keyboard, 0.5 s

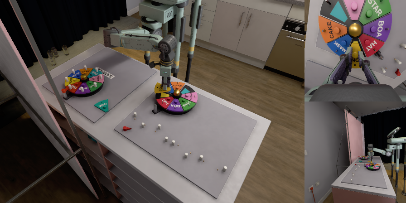R 62 741 825, 0 100 0, -18 0 -98, 15. Base. Camera 855, -1 72 69, 100 1 0

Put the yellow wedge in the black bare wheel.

> d7 f13 s1 q1 x15
